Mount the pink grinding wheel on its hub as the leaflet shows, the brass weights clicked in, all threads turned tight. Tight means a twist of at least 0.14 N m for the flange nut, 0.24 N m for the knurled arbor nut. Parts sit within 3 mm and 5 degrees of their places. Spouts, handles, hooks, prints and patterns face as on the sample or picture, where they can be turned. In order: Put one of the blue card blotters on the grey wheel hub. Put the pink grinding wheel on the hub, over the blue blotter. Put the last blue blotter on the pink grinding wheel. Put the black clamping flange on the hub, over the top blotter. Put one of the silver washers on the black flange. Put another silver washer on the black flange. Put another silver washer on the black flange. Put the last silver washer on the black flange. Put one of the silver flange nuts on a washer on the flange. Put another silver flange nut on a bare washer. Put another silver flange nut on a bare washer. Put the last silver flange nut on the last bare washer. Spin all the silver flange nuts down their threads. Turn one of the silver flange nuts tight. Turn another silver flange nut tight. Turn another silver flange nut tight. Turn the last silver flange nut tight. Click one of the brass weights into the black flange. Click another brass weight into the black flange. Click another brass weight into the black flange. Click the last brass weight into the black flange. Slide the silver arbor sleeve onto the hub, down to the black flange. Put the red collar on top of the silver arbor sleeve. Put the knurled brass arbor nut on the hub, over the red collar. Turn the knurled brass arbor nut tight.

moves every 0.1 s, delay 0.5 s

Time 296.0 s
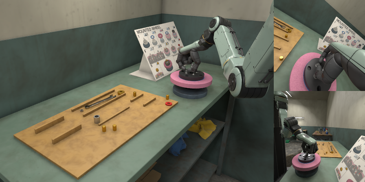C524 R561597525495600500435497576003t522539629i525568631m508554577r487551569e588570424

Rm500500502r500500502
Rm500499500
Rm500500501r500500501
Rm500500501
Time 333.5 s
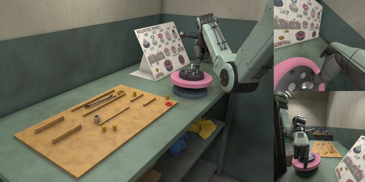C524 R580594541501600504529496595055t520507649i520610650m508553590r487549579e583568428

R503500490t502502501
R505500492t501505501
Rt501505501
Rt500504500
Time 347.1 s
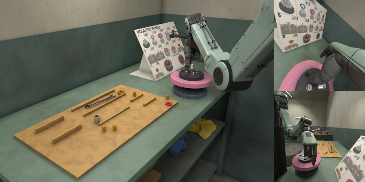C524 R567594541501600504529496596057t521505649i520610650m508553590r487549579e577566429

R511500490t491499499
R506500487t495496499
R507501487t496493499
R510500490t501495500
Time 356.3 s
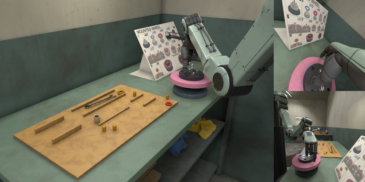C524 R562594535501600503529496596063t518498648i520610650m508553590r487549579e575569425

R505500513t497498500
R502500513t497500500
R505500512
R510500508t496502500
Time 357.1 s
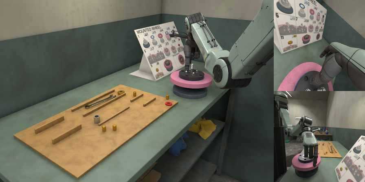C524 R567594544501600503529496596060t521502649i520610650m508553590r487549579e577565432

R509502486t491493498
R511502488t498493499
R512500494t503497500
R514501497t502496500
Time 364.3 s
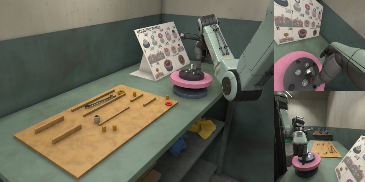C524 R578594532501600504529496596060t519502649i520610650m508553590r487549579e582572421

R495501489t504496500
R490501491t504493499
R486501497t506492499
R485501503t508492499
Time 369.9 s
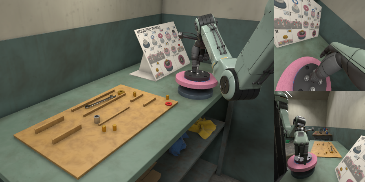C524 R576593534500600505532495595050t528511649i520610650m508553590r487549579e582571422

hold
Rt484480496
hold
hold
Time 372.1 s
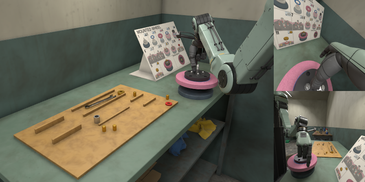C524 R574594539501600504529496596068t518494645i520610650m508553590r487549579e581568427

Rt502497500
Rt497498499
Rt497499499
Rt498499499
Rt499499500
Rt503499500
Rt497500500
Rt498500500
hold
Rt499500500
R500498499t501501500
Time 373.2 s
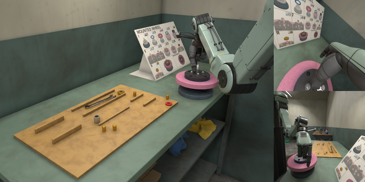C524 R574594539501600504529496596067t517495645i520610650m508553590r487549579e580568427

R500496498t503501500
R500493498t498502500
R499491498t502505503
R499490499t501506503
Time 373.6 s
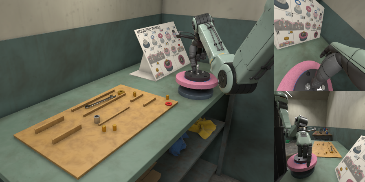C524 R574594539501600504529496596067t517495645i520610650m508553590r487549579e580568427

R500490500t504505503
R501494501t500503501
Rt500501500
R500500500
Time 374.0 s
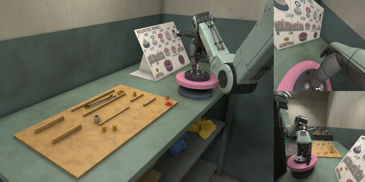C524 R574592538501600504529496596065t518496645i520610650m508553590r487549579e580568427

hold
hold
hold
hold
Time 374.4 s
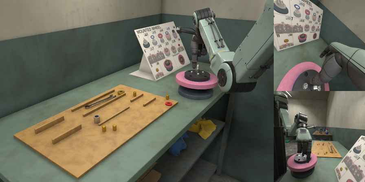C524 R574589538501600504529496596059t520502649i520610650m508553590r487549579e580568428

R500494500
R500488499500499500500
R502487495500495500500
R504489492500491500500
R502493494500493500500
R501497498500497500500
Rt495499500
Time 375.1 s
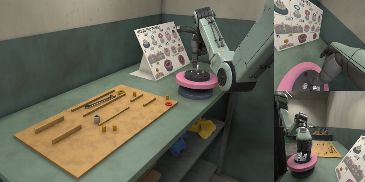C524 R574587538501600504529496596059t520502649i520610650m508553590r487549579e580567428

Rt494499500
R502500499500498500500t495502500i500498500
R504500493500492500500t496506500i500495500
R507500488499486500500t496508499i500491499
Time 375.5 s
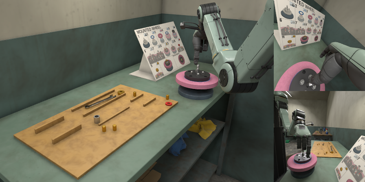C524 R575583536501600504520495598059t524503649i520610650m508553590r487549579e582568428

R509501485499483500500t494508494i500490493
R511501484499482499500t490508486i501489487
R512500484499482499500t489507481i502491483
R510500486499482500500t495507485i502491487
R506500487499482500500t500507493i502491494
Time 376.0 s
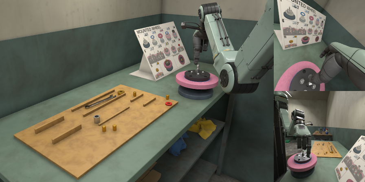C524 R575583535500600505515495599054t526506649i520608650m508553590r487549579e583568427

R504501487499483500500t500509498i501490498
R503500489500487500500t500510500i501490500
R503500491500491500500t500507500i500495500
R503500495499495500500i500495500
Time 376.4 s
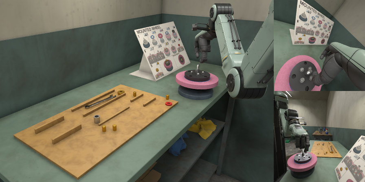C524 R578583528500600504490496599033t522520636i521592637m508553590r487549579e588571423

R501500499t500505500i500496500
Rt501498499i501496499m500500499
Rt501509495i502486494m500500497r500500498
Rt500499500i500499500m499500500r500500501
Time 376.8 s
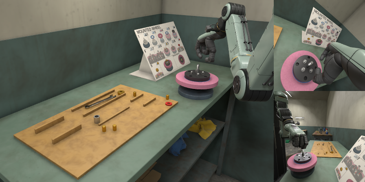C524 R580583523499600503466497594017t522530629i523580630m508553590r487549579e592572422

R500498500t500502501m500500501r500500501
R500494500i499507503
R500499500t500501501
R500512500
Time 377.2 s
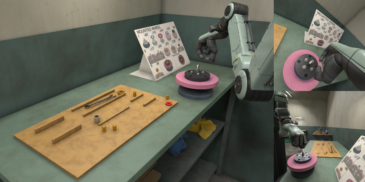C524 R581583522499600503462497592009t522535629i524575630m508553590r487549579e592572422

R500522500
R500526500
R500523500
R500516499
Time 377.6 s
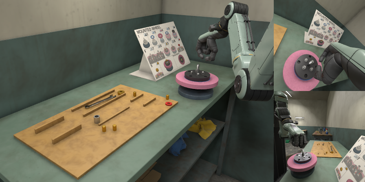C524 R581582522499600502462498592006t523537629i524574630m508553589r487549580e592572422

R500508500
hold
hold
hold
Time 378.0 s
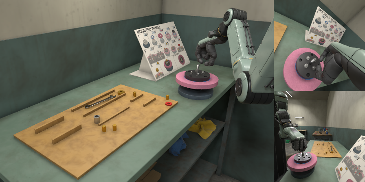C524 R581590522499600502462498592006t523538629i524575630m508553590r487549580e592574419

hold
hold
hold
hold
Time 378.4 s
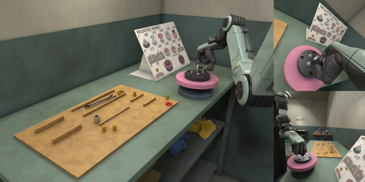C524 R581594522499600502462498592006t523538629i524575630m508553590r487549580e592575417

R500505500
R500509500500499501500
R500509500
R500508500
R500505500
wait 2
Rt500502500i500498500
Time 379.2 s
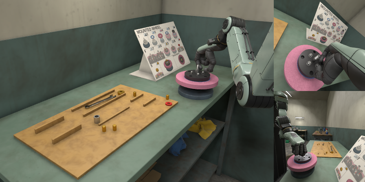C524 R581596522499600502461497592006t523538629i524575630m508553590r487549580e592575416

Rt499505500i500495500
hold
Rt500504500i501495500
Rt500498499i500495500
Ri500495500
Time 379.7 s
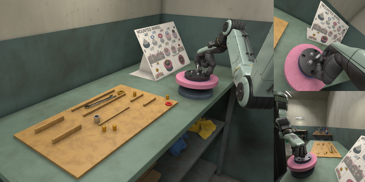C524 R581598522498600502461497592006t523538629i524575630m508553590r487549580e592575416

Rt501503498i501497498r500500499
Rm500500498r500500498
Rt501506498i501497498
Rm500500497r500500498
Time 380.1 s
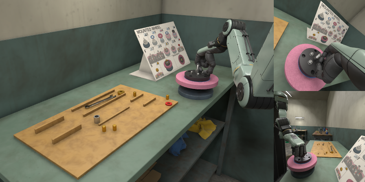C524 R581598522498600502461497592000t522541629i524569631m508553590r487549580e592575416

R500501500500502500500t500506498i500495498r500500498
R500501500500515500500i501494498m500500498r500500498
R501501499500529500500t501507497i501494497
R500501499500534500500
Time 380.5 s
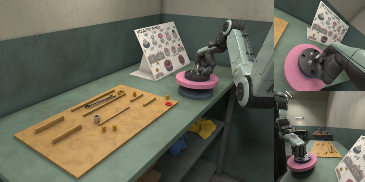C524 R581598522498600502461497592001t522541628i525568630m508553589r487549579e592575416

R500501499500535499500t502508497i501493497m500500499r500500499
R500501498500535499500
R499501499500535500500t501509496i501492496m500500499
R499501499500536500500
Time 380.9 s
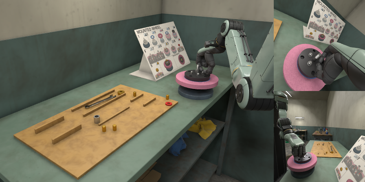C524 R581598522499600502476497597000t522541629i525568630m508553586r487549576e591576414

R499501499500533499500t502510495i502491495m500500499r500501499
R499501499500520499500
Rt502511495i502490495m500500499
Rt502512494i501489494r500500499
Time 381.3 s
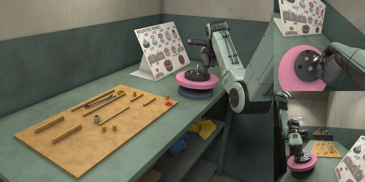C524 R581598521500600503523497597000t522541629i525568631m508553585r487549575e585577411

hold
Rt501510495i501491495m500500499
Rt500503499i501497499m500500499
R500501500500497500500t500499500i501500500m500500501r500500501
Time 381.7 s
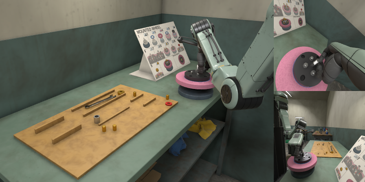C524 R581598521501600503562497578000t522541629i525568631m508553584r487550575e580575415

R500501501500484500500i501501500m500500501
R500501501500470500500t500498500
R500500501500464500500i500502500
R500500501500463500500t500496500i499504500
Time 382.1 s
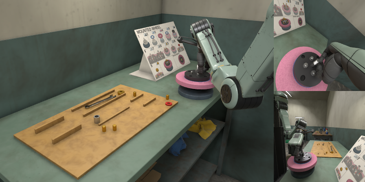C524 R581598521502600503563497578000t522541629i524568631m508553583r487550574e580575415

R500500502500463501500t500498500
R500499502501464501500t500499500i499503500m500500501r500500501
R500499502501464501500t500501500m500500503r500499503
R500499501500470501500m500500504r500499504
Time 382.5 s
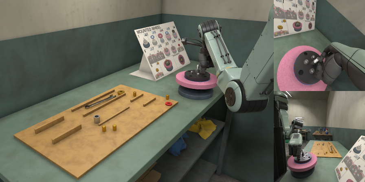C524 R581598521501600503536497593001t522540629i525569631m508553584r487550575e583577412

R500498501501484501500m500500504
Rr500500502
hold
R500500499
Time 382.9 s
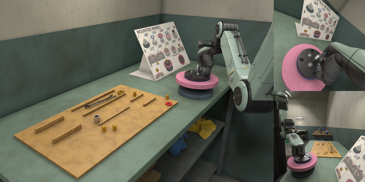C524 R581599522500600503481497598006t522538629i524573631m508553584r487549575e589577412

hold
hold
hold
Rm500500501
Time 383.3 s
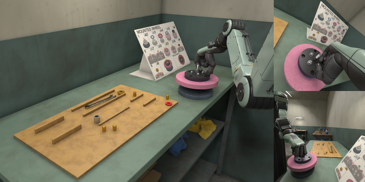C524 R581598522498600503461496592005t522539629i524573631m508553589r487549579e592575415

hold
hold
Rt500503500i500497500
Rt500505500i500495500
Ri500495500
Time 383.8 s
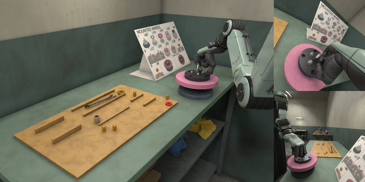C524 R581598522498600503461496592005t522539629i524573631m508553589r487549579e592576415

Rt500499500i500495500
Ri501495500
Rt501503498i501497498
R500501500499505499500i501497497m500500498r500500499
R501501499499519499500t501506498i501497498r500500498
R501500499499530499500i501495498m500500497
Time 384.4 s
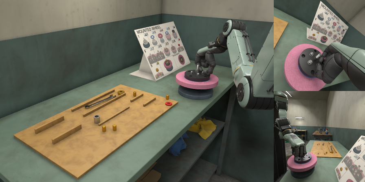C524 R581598522498600503461496592000t522541629i524569631m508553590r487549579e592575415

R500500498500534500500t501506498r500500498
R500501499500535500500i501494497m500500498
R500501499500535499500t501507497i501493497r500500498
R499501499500535499500
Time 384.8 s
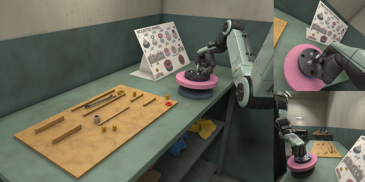C524 R581598522499600503464497593000t522541629i525567630m508553589r487549579e592576415

R499501499500535500500
R499501499500530500500t502509496i501492496m500500499
R499500500500516499500
Rt502510495i501491495m500500498r500501499
